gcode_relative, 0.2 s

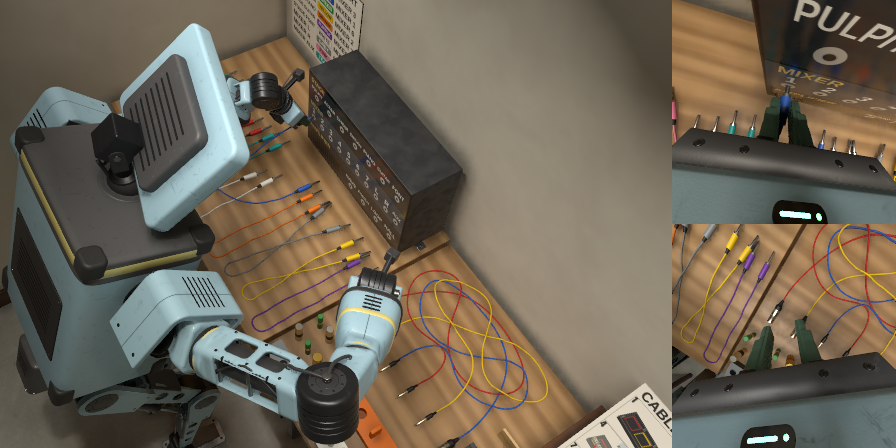R 473 -306 175, 26 27 -93, 70 -71 -1, 30. L 625 250 136, 56 2 -83, 2 -100 -1, 12. Base. Camera -11 -792 1519, 32 43 -84, 84 -53 5

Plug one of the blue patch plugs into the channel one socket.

T2 G91 G1 X10.1 Y-0.2 Z-0.9 A0.0 B0.0 C0.0 S0.0
